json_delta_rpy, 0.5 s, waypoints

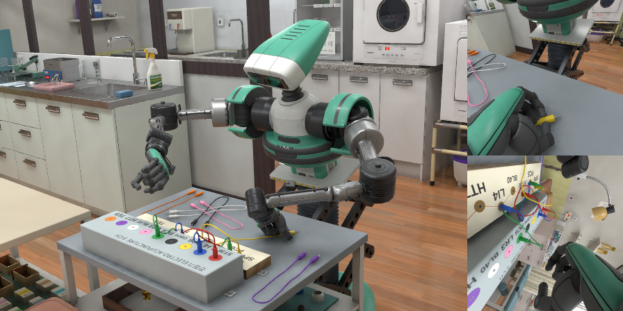R 708 -92 176, 91 -2 -42, 2 100 -1, 11, tips 17 28 106, 17 65 108, 6 43 74, -10 40 66, -21 39 60. L 400 182 -4, -41 33 -85, 63 78 0, 0, tips 18 -36 105, 20 -57 107, 7 -44 68, -10 -40 61, -21 -39 55. Base. Camera 1573 1043 676, -71 -64 -28, -66 75 -5

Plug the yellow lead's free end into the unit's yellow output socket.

{"right": {"position": {"x": 0.3, "y": 0.2, "z": -0.2}, "thumb": {"thumb_x": -0.9, "thumb_y": -0.3, "thumb_z": 0.4}, "index": {"index_x": -0.3, "index_y": 0.5, "index_z": 0.1}, "middle": {"middle_x": 0.0, "middle_y": 0.3, "middle_z": -0.1}, "ring": {"ring_x": 0.0, "ring_y": 0.2, "ring_z": -0.2}, "little": {"little_x": 0.3, "little_y": -0.1, "little_z": 0.1}}, "left": {"position": {"x": -0.1, "y": 0.6, "z": 32.0}, "rotation": {"roll": 0.2, "pitch": 0.1, "yaw": 0.0}, "thumb": {"thumb_x": 0.7, "thumb_y": -4.0, "thumb_z": -2.5}, "index": {"index_x": -0.4, "index_y": 5.7, "index_z": -1.9}, "middle": {"middle_x": 0.0, "middle_y": 0.0, "middle_z": -4.0}, "ring": {"ring_x": 0.0, "ring_y": -1.0, "ring_z": -3.8}, "little": {"little_x": -0.4, "little_y": -1.1, "little_z": -3.2}}}
